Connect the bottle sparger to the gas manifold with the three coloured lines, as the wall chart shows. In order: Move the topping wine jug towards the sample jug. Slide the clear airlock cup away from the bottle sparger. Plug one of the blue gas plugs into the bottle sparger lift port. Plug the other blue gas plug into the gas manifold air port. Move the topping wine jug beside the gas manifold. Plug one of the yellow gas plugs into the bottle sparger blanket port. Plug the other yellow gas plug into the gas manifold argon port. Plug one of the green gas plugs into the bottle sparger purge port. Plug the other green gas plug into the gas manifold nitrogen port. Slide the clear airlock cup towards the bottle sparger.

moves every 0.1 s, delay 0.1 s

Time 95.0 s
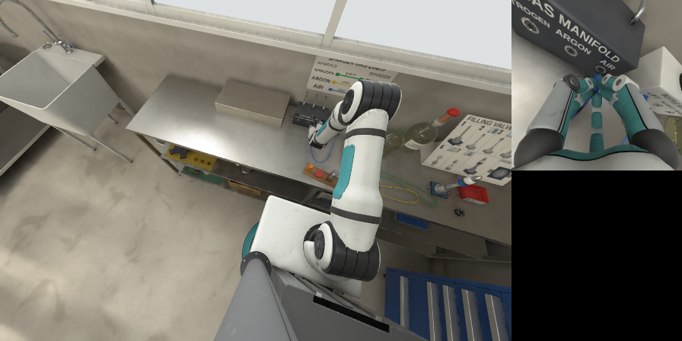C566 R594711413528562573582524449013t500486647i514496646m508511647r491512646l486495647e571577330

R501497500l507510495
R499497496
hold
R498499498
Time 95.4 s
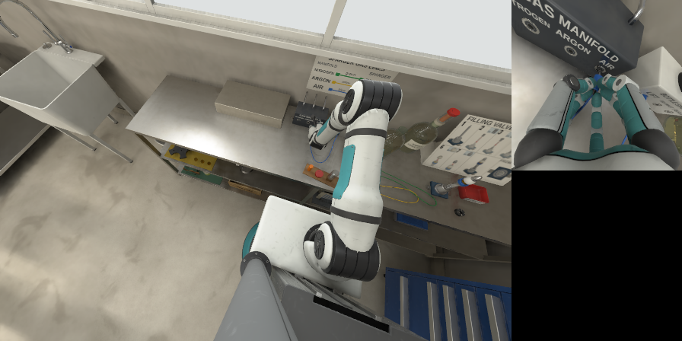C566 R594710413528562574582524449013t500486647i514496646m508511647r491512646l486495647e570577329

R499499500
R500499501l506511494
R502499502
R502499502
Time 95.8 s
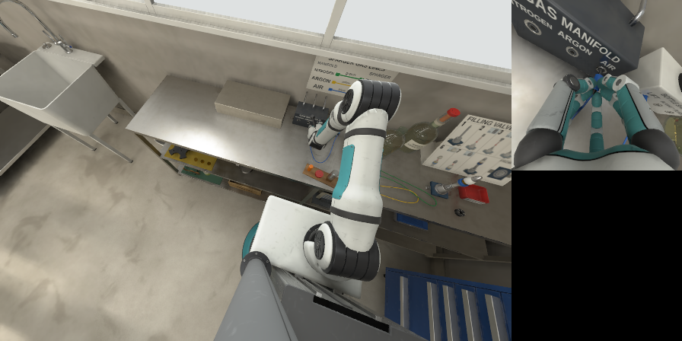C566 R593710413528561574582524449013t500486647i514496646m508511647r492512646l486495647e570577329

R502498502
R502498502
Rr499488496
hold
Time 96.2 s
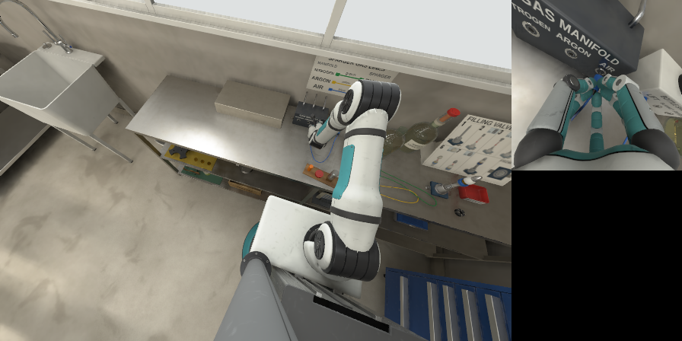C566 R593710414528561574582524449013t500486647i514496646m508511647r492512646l486495646e570577329

hold
R501498503l507512495
R502497506
R503496508
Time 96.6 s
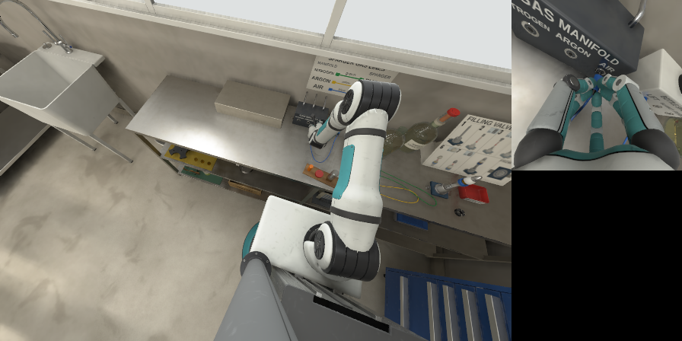C566 R594710414528562574582524449013t500486647i514496646m508511647r491512647l486495646e570577330

R503496508
R503496508
R504495510r500487494
R505495511
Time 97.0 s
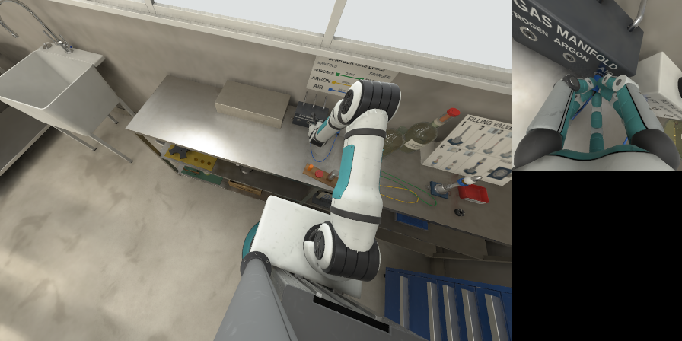C566 R594710416528562573582524449014t500486647i514496646m508511647r491513648l485496647e570578330

R505495512r501485493l510510494
R505494512
R504495511l512508493
R504495510r503483492l513508493
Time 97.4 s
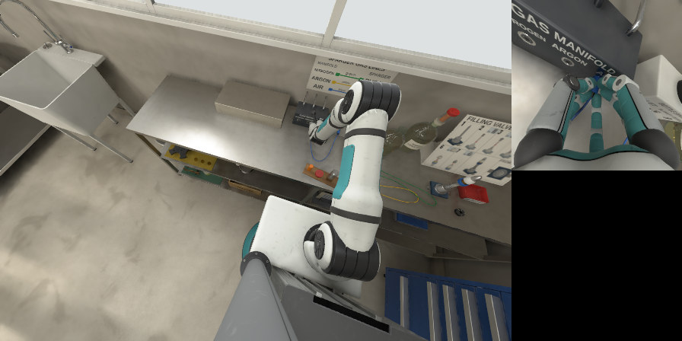C566 R594709418528563573582524448015t500486647i514496646m508511647r489515648l482498648e571578330

R503496510l514508493
R504496510r504482491l515507492
R505497509r505482491
Rr505481491l516507492
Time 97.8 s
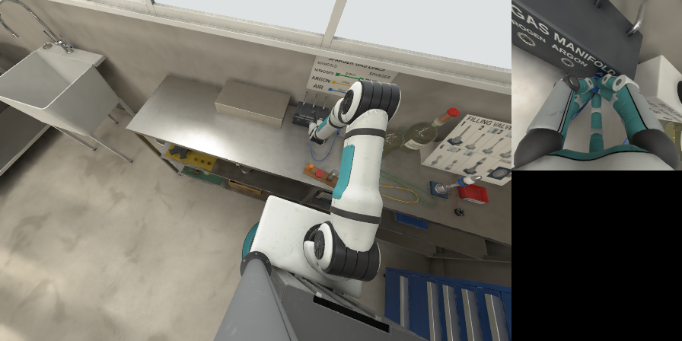C566 R594709418527563572582524448015t500485647i514496646m508511647r489514648l482497648e571578330

Rr506481491l516507492
Rr506481490l517507491
hold
Rl517507491
Rr506481490l518507491
R504495509
R503498505r507481489l518508490
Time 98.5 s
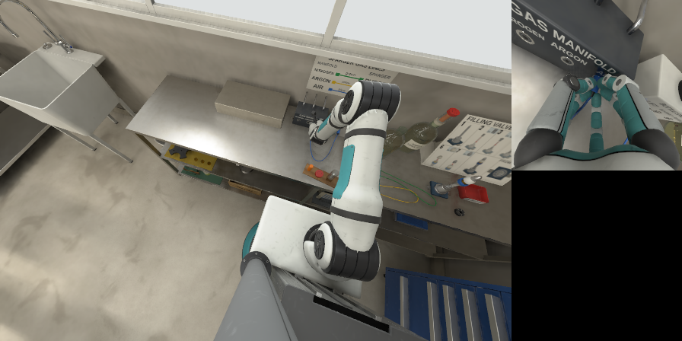C566 R595710418527563572582524448014t500485647i514496646m508511647r490513647l484495647e571578330

R501500501l518508490
R500500499
R500498498t500499500i502500500m501502500r503484490l514509491
R501496499t500495500i505498500m503505500r499488492l509508492
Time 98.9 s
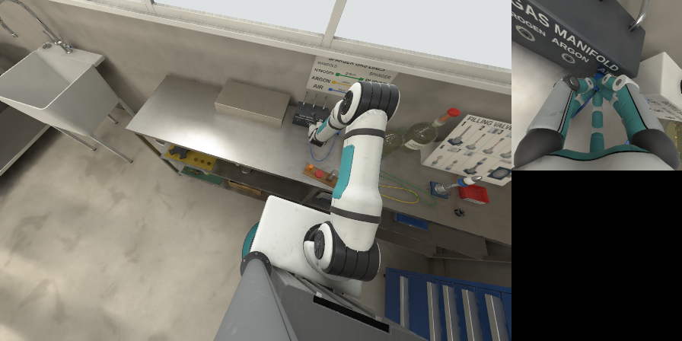C566 R594711416528562573582524449011t500485647i514496646m509511647r494511646l489493646e571578330

R501495501t500492500i508497500m504507500r495492493l503508493
R501494502t500492500i508497500m504507500r493495494l500507493
R501494501r493496495l500507494
R501495499r494496496l501506495
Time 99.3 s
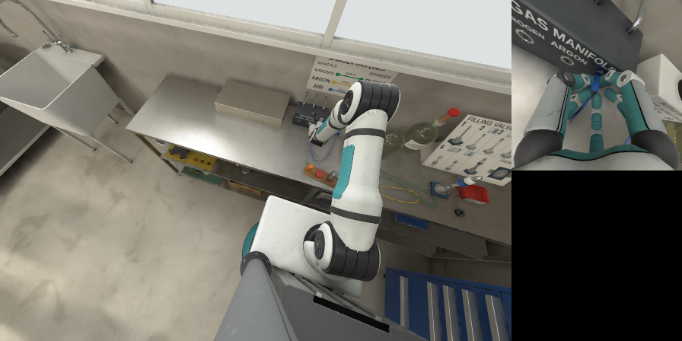C566 R594710417528561574582524449025t500477647i521493646m513518647r490513643l483495644e571578329

R500495497m501501500r495497497l502505496
R499495495r496498499l502504497
R499494494r497498500l501503498
Rr498498501l500502500
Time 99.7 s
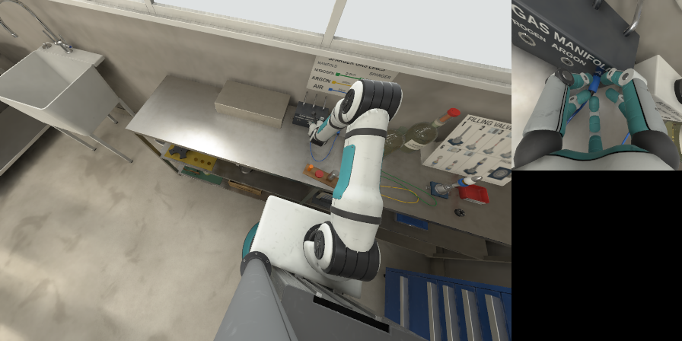C566 R594708416528561574582524449030t500476647i523492646m514519647r484513642l482496642e570577329

Rr499502503l498499502
Rr502506504l496496504
Rr503506503l496495504
R501497498500501500500t500498500i502500500m501502500r502506502l495496503
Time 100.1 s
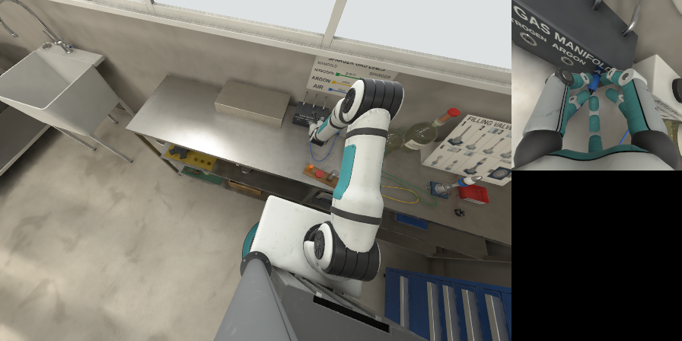C566 R594708416528561574582524449031t500476647i523492646m514519647r484516646l479495645e570576329

R503487495497503498500t500494500i505499500m503505500r498507501l493496501
R507477492493506495500t500491500i508497500m505507500r496508500l491497500
R514472489491508494500t500489500i510496500m507509500r494509500l490496500
R520472488489509494500t500489500i511496500m507509500r493510500l489496500
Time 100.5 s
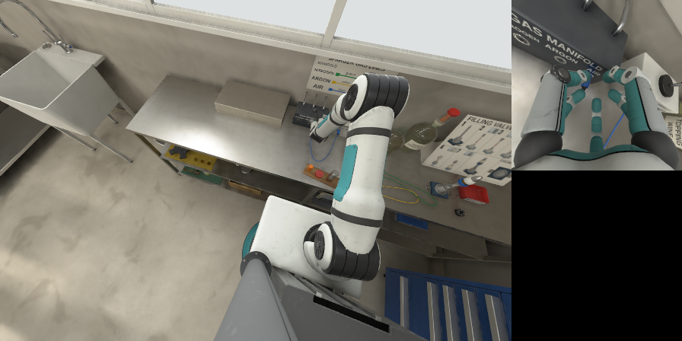C566 R596701414535564568580517443044t500469647i528491646m517524646r482524647l472491646e569571326

R527472487488509495500t500491500i510497500m506508500r494509500l490497500
R532473487488508496500t500494500m504506500
R536473486488508497500
R539473485488508498500r499501500
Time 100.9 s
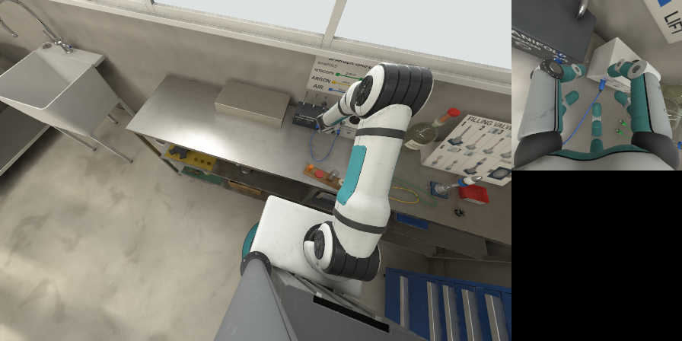C566 R609690409547571552573501432066t500459647i539487646m524533646r476533647l461488646e569562321

R543474484489507498500
R545475483489507499500
R546476484489507500500
R545477484489507501500
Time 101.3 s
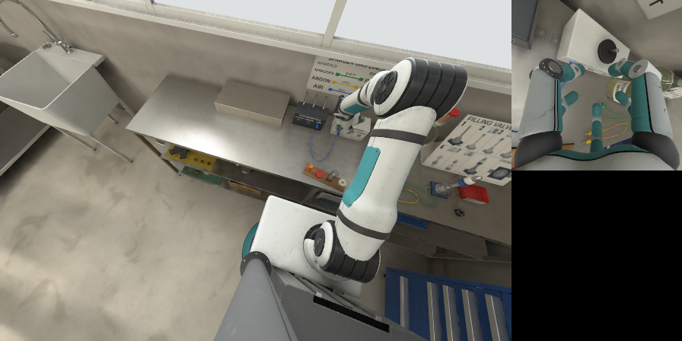C566 R627680402553577534565488425068t500458647i540487646m524534647r476534647l460487646e575556315

R546479484490506502500
R547479485490506503500
R548480485491506503500
R547481485491506504500
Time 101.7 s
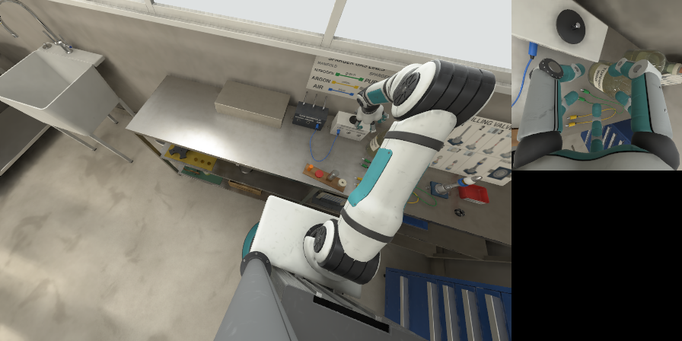C566 R647671396553583517559478422068t500458647i540487646m524534647r476534647l460487646e582555312

R548482484491506504500
R548483485491506505500
R548485486491506507500
R545488487492507508500
